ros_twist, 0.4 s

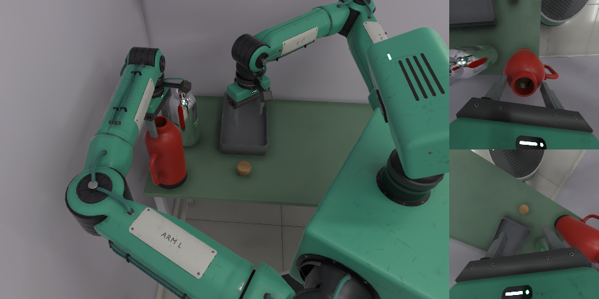R 461 -198 276, 0 0 -100, 36 93 0, 76. L 660 -46 259, 0 -1 -100, -31 95 -1, 74. Base. Camera 113 408 957, 37 -53 -77, -82 -57 -1

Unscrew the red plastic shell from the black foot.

right_twist: {linear: {x: 0.000, y: 0.000, z: 0.000}, angular: {x: 0.00, y: 0.00, z: 0.00}}
right_gripper: {position: 0.076}
left_twist: {linear: {x: 0.001, y: 0.000, z: 0.002}, angular: {x: 0.01, y: 0.00, z: -2.08}}
left_gripper: {position: 0.074}
cmd_vel: {linear: {x: 0.000, y: 0.000}, angular: {z: 0.000}}
